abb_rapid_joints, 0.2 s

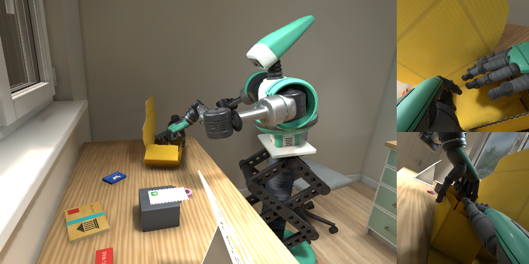R joints 55 44 -59 75 139 -57 -80, 532 -94 14, -6 62 -78, 27 77 58, 29, tips 56 104 75, 26 141 100, 4 153 102, -17 145 98, -40 126 82. L joints 89 24 -91 108 38 -92 97, 513 -2 67, 7 1 -100, -98 -21 -7, 55, tips 16 0 125, 15 -96 125, 6 -43 75, -10 -40 66, -21 -39 60. Torso joints 196. Base. Camera 413 1108 495, -1 -95 -31, -100 0 5
T_ROB_R: MoveAbsJ [55.0,44.4,-58.7,75.3,139.0,-56.9,-79.9], vmax, fine, tool0;
T_ROB_R: g_MoveTo 28.7;
T_ROB_R: Set_thumb [55.6,103.5,74.8];
T_ROB_R: Set_index [26.1,141.4,99.7];
T_ROB_R: Set_middle [4.3,153.1,101.5];
T_ROB_R: Set_ring [-17.3,145.1,97.5];
T_ROB_R: Set_little [-40.1,125.8,81.6];
T_ROB_L: MoveAbsJ [89.1,23.9,-91.2,108.0,37.6,-92.3,96.6], vmax, fine, tool0;
T_ROB_L: g_MoveTo 55.0;
T_ROB_L: Set_thumb [15.5,0.2,124.9];
T_ROB_L: Set_index [15.0,-96.1,125.0];
T_ROB_L: Set_middle [6.3,-43.4,74.5];
T_ROB_L: Set_ring [-9.7,-39.8,65.8];
T_ROB_L: Set_little [-21.3,-39.1,59.6];
Set_torso [195.9];
Set_base [0.0,0.0,0.0];

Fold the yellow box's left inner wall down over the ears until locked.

T_ROB_R: MoveAbsJ [55.0,43.1,-59.7,72.7,139.1,-58.3,-78.9], vmax, fine, tool0;
T_ROB_R: g_MoveTo 29.2;
T_ROB_R: Set_thumb [54.6,103.7,74.5];
T_ROB_R: Set_index [26.4,144.2,95.7];
T_ROB_R: Set_middle [4.4,153.1,101.5];
T_ROB_R: Set_ring [-18.1,145.1,96.8];
T_ROB_R: Set_little [-40.8,120.6,88.2];
T_ROB_L: MoveAbsJ [89.5,24.4,-92.1,109.9,38.0,-93.0,98.1], vmax, fine, tool0;
T_ROB_L: g_MoveTo 55.3;
T_ROB_L: Set_thumb [16.0,1.0,124.4];
T_ROB_L: Set_index [14.9,-95.7,125.0];
T_ROB_L: Set_middle [6.3,-43.4,74.1];
T_ROB_L: Set_ring [-9.7,-39.7,65.8];
T_ROB_L: Set_little [-20.9,-39.1,59.0];
Set_base [-0.1,0.0,0.0];
